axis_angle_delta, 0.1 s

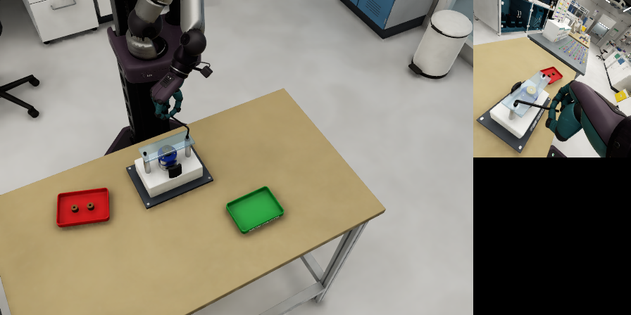R 435 -57 182, 20 -4 -98, 23 -97 8, 0, tips 17 38 106, 19 52 107, 7 45 63, -10 43 56, -22 42 51. Base. Camera 1347 -325 1255, -52 29 -80, 43 90 5

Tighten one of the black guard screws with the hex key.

position: 0.0 0.0 0.2; rotation: -0.11 -0.84 -0.53 0.1; gripper: 0.0; thumb: 0.4 1.0 -0.5; index: 0.3 -1.1 -0.7; middle: 0.0 0.0 0.0; ring: 0.0 0.0 0.0; little: 0.0 0.0 0.0
base: 0.0 0.0 0.0
